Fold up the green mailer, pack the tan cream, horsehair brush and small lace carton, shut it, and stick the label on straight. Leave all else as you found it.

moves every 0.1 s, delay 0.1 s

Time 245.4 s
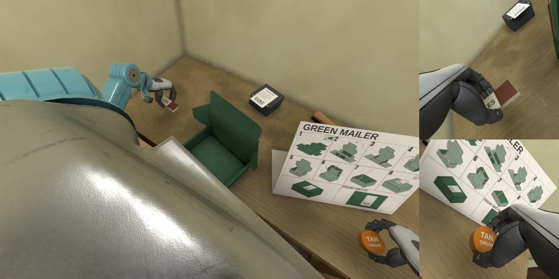C560 R608633248501600500536500593050t515513624i521580625m504578625e609552161 L454633374499600501434500425032t515478624i521431625m504431625e417598290 E545560

R453498511500486500500 L503498474500518500500
R471498507500491500500 L503499483500511500500
L501500494
R499500500
hold
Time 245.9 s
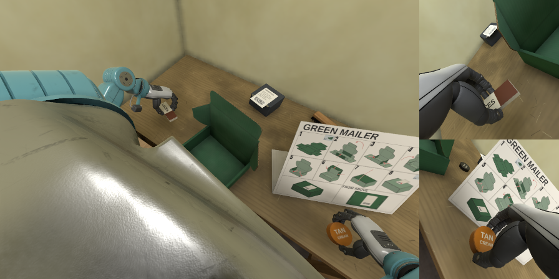C560 R590632253501600500518500598050t515514624i521580625m504578625e610556165 L456632363500600500418500443032t515478624i521431625m504431625e412596285 E545560

R500500500
hold
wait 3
L506501487500508500500
L513501474500516500500
L516502467500519500500
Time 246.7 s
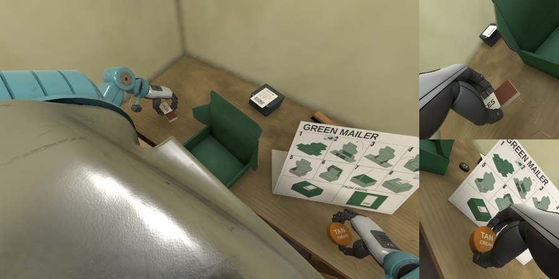C560 R590632252500600500518500598050t515514624i521580625m504578625e610556165 L456633362500600500416500446032t515478624i521431625m504431625e412595285 E545560

L516502466500519500500
L516502467499519500500
L516502469499520500500
L517501471500520500500
L518501472500519500500
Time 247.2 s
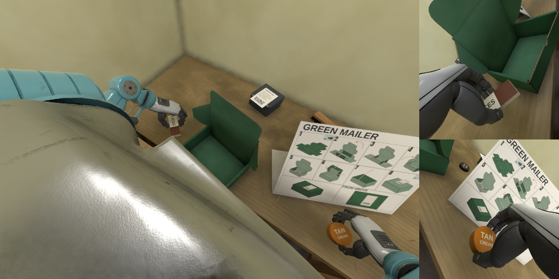C560 R590632253500600500518500598050t515514624i521580625m504578625e610556165 L465633345500600500402500478032t515478624i521431625m504431625e408593280 E545560

L518501475500519500500e501500503
L519501477499519500500
L521501479499519499500
L523501481500519499500
L529501485500519500500
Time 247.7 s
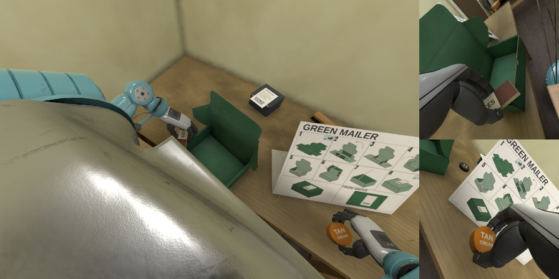C560 R590632253500600500518500598050t515514624i521580625m504578625e610556165 L475634331500600500401500513032t515478624i521431625m504431625e408593283 E545560

L536502489500518500500
L536507494500516500500
L531514497499513500500
Rt500514499m501494499 L520524499499508500500
L509533499e513509496
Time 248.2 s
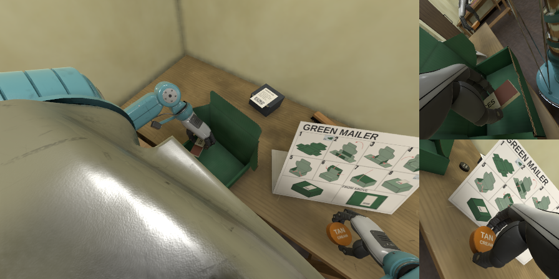C560 R590632253500600500518500598050t515514624i521580625m504578625e610556165 L491638326499600500410499543032t515478624i521431625m504431625e416596296 E545560

L502539499e509509489
L500538500
L500528500
L500517500
L499511500
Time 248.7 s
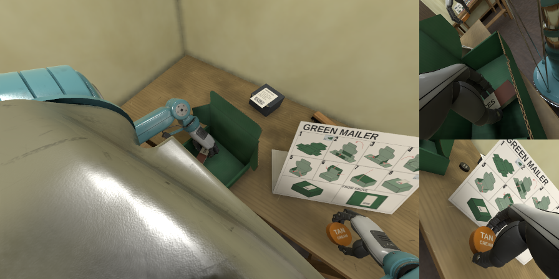C560 R590632253500600500518500598050t515513625i521580625m504578625e610556165 L494655326500600499411500545032t515478624i521431625m504431625e422600294 E545560

L500509500
L500506500
Lt502493499
hold
hold
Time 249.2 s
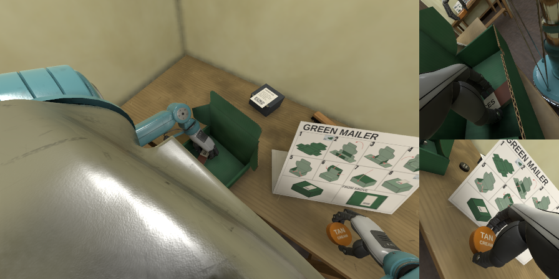C560 R590632253500600500518500598050t515513625i521580625m504578625e610556165 L494659326500600500411500545032t515478624i521431625m504431625e423600293 E545560

Lt500497500i500502500m500502500
Lt499500500i500501500m500499500
Lt499501500i500499500
Lt499501500i500498500m500498500
Lt500502500i500497500m500497500
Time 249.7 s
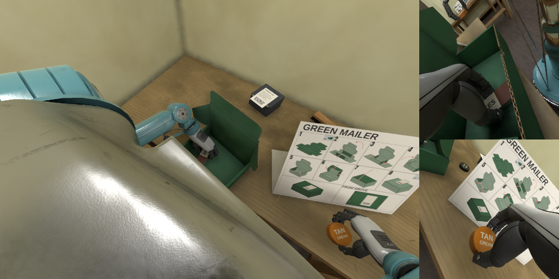C560 R590632253500600500518500598050t515513625i521580625m504578625e610556165 L494659326500600500411500545034t516480625i522431625m504430625e422600293 E545560

Lt500503500i500497500m500497500
Lt500504500i500495500m500494500
Li500495500m500495500
hold
hold
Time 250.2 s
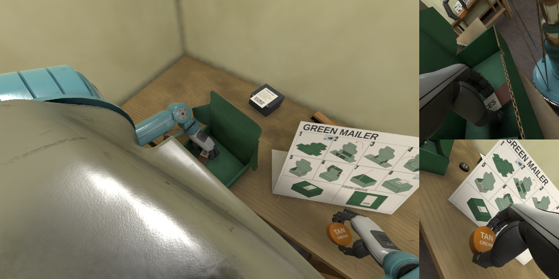C560 R590632253500600500518500598050t515513625i521580625m504578625e610556165 L494659326500600500411500545044t515483625i522425625m504425625e422600293 E545560

hold
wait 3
L500481500
L500462500
L499454500e491493506
L495457501500499500500
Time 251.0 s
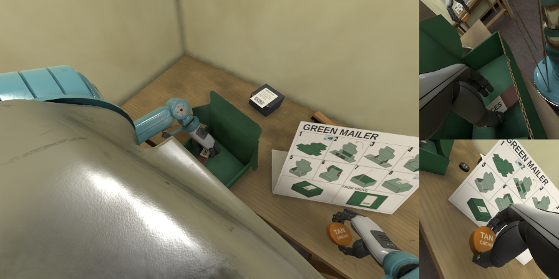C560 R590632253500600500518500598050t515513625i521580625m504578625e610556165 L494651326500600500411500545046t515484625i522423625m504423625e420599294 E545560

L483465503500494500500
L469474505500489500500
L462483508500485500500
L462490512500482500500e480491473
L469496516500480500500
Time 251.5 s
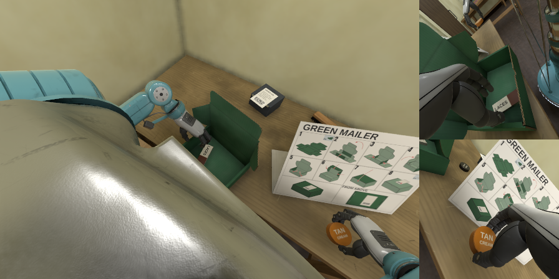C560 R590632253500600500518500598050t515513625i521580625m504578625e610556165 L483635328500600500405500532046t515484625i522423625m504423625e410593291 E545560

L476498519500480500500
L480499521500481500500
L481499523500481500500
L482499525500480500500
L483498527500480501500
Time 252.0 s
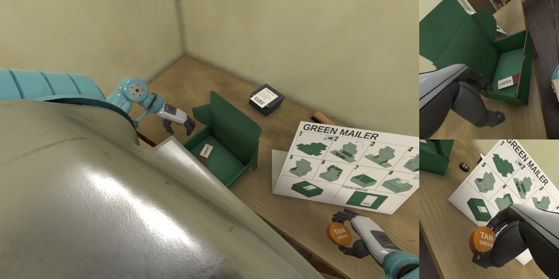C560 R590632253500600500518500598050t515513625i521580625m504578625e610556165 L470633338500600500400500497046t515484625i522423625m504423625e407592282 E545560

L483497529500480501500
L484497531500481500500
L487497533500481500500e509506508
L491496535501480500500
L497495536501480501500
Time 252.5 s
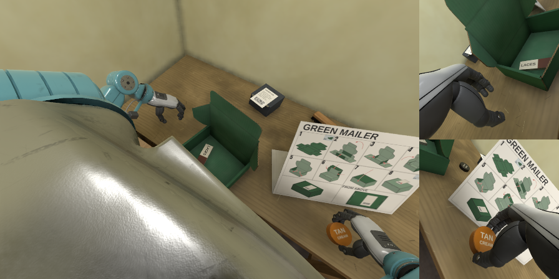C560 R590632253500600500518500598050t515513625i521580625m504578625e610556165 L461632354500600499407500462046t515484625i522423625m504423625e409594284 E545560

L503495538500480501500
L508494539500481500500
L511494541501481500500
Rt501514498i500491500m500495499 L513494541501480500500
L514493541501480500500
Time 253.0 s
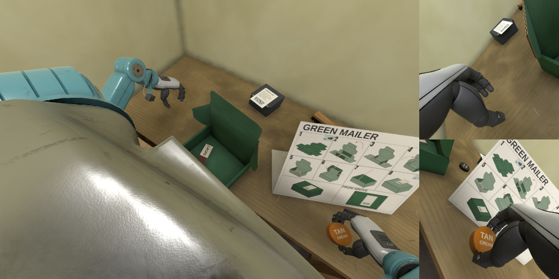C560 R590632253500600500518500598050t515513625i521580625m504578625e610556165 L463629374500600499427500432046t515484625i522423625m504423625e417597295 E545560

L514493540500480500500
L514494541500480500500
L513494541501481501500
L513494541501481501500
L514494540501480500500
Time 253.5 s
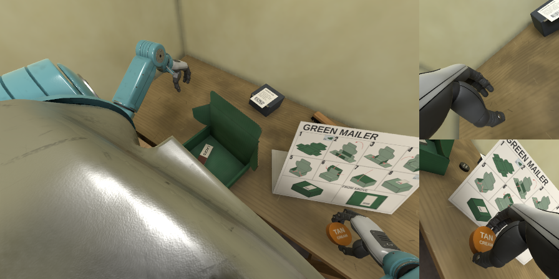C560 R590632253500600500518500598050t515513625i521580626m504578625e610556165 L470626396500600499456499410046t515484625i522423625m504423625e431597312 E545560

L513495537501482500500
L509497523500489500500
L504499509500496500500
hold
hold
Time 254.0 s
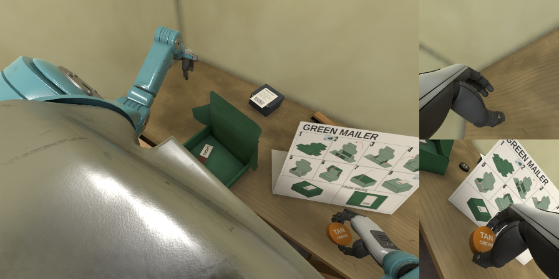C560 R590632253500600500518500598050t515513625i521580626m504578625e610556165 L475624411500600499479499402046t515484625i522423625m504423625e443593323 E545560

hold
hold
Le495499501
Le481491504
Le470483508
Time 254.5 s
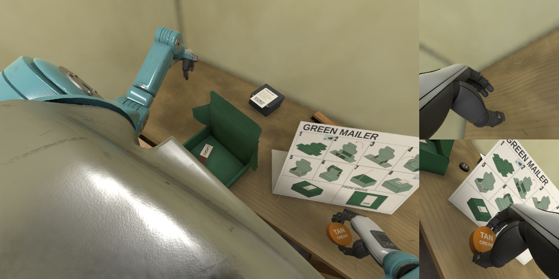C560 R590632253500600500518500598050t515513625i521580626m504578625e610556165 L475624410500600500479500402046t515484625i522423625m504423625e442593323 E545560

Le467477511
Le469475511
Le473472512
Le476470512
Le480469513
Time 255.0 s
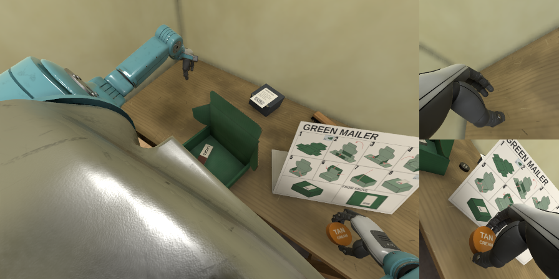C560 R590632253500600500518500598050t515513625i521580626m504578625e610556165 L475624410500600500479500402046t515484625i522423625m504423625e427582328 E545560

Le484469512
Le487469512
Le491470512
Le494472511
Le496475509
